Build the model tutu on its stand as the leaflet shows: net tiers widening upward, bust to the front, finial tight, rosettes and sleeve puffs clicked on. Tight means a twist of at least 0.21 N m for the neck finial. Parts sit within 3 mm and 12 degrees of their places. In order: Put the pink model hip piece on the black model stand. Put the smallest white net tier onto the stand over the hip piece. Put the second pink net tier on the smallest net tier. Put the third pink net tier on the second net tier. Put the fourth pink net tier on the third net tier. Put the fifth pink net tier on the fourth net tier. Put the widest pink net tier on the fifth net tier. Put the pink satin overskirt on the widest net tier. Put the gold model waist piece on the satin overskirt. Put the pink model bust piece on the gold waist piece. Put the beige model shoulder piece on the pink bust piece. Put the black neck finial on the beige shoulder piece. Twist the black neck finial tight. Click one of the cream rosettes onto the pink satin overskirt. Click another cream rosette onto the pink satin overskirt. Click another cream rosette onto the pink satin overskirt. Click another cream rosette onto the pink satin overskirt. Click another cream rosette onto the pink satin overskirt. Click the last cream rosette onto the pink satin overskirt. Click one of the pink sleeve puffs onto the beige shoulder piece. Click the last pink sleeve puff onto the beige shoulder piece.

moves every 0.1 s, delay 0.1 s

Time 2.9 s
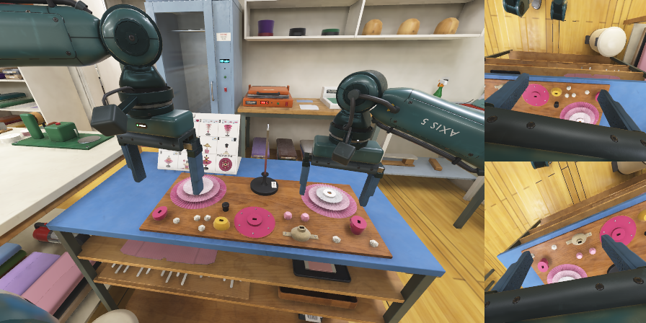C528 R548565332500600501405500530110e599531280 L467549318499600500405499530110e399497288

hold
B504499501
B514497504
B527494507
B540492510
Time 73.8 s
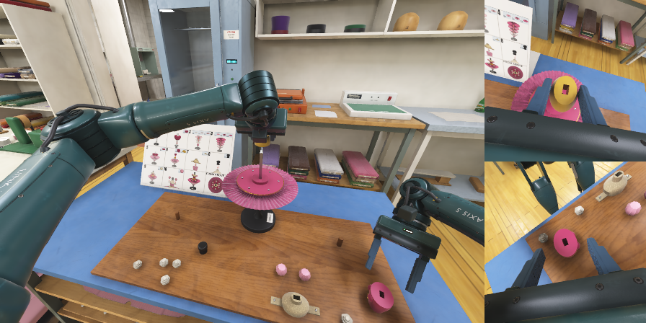C528 R583609314454571446424500565068e611557269 L516548375514564575598500482043e435529324

L500508500
L500503500
hold
hold
L500509500
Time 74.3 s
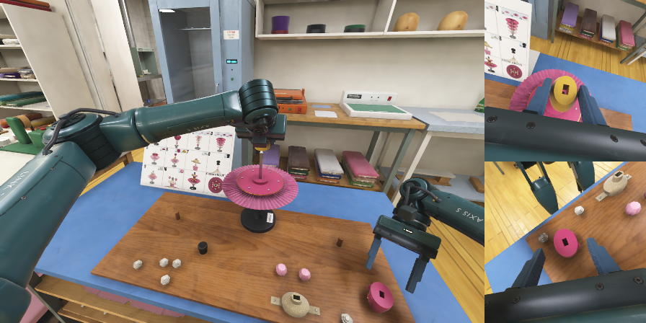C528 R583609314454571446424500565068e611557269 L515550375514564575598500482043e434530324

L500518499
L500529500
L501537500500501500500
L500542499
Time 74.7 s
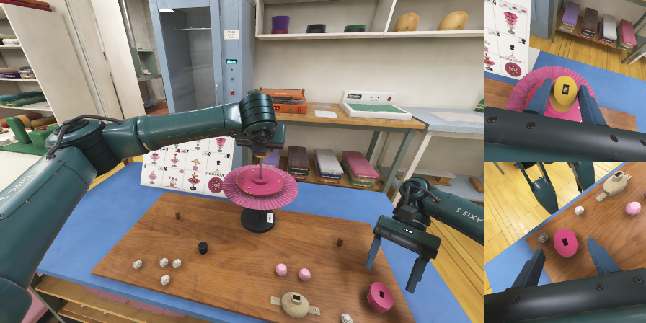C528 R583609314454571446424500565068e611557269 L515560375514564575598500482043e433536325

L500539499500500500500e497514500
L500529499e500511501
L501516499e500508501
L501509499e500503500
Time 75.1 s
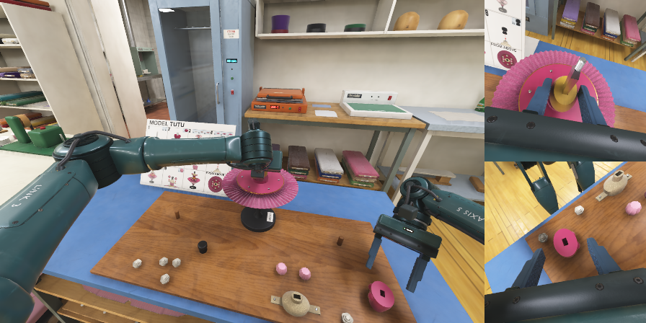C528 R583609314454571446424500565068e611557269 L515575375514564575598500482043e433542325

L501509499
hold
hold
hold
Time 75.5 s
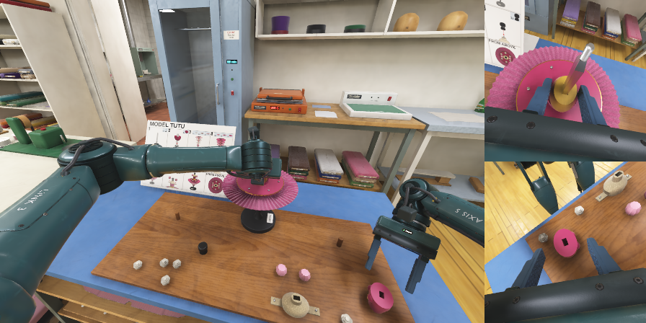C528 R583609314454571446424500565068e611557269 L515577375514564576598500482043e433543325

L500502499499500500514
L500502499499500500511
L500501500500500500500
hold
L499492496
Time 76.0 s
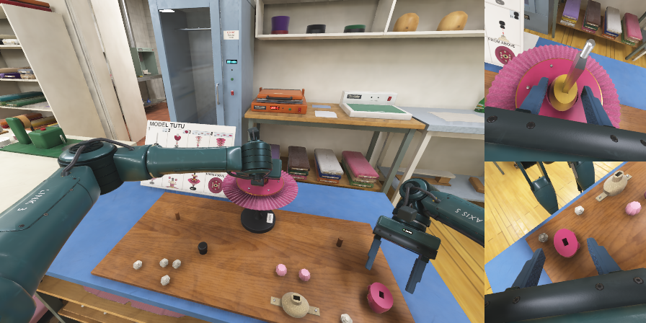C528 R583609314454571446424500565068e611557269 L515578375514564575598500482054e433543325

L497479487
L488476486500504500516
L475486491499511500500
L465497498498515500500
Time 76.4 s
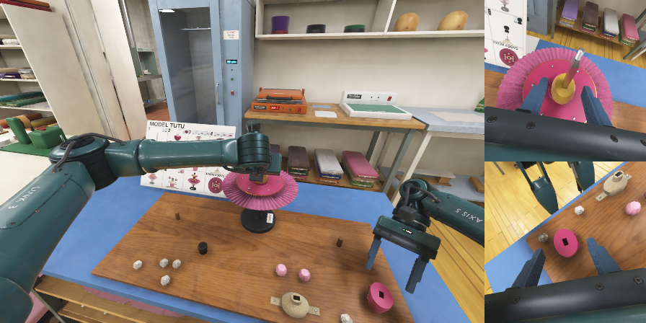C528 R583609314454571446424500565068e611557270 L511571371518564575597500477060e424540323

L462503501498516500500
L461505502499516501500
L461505502499517501500
L462506502498517501500
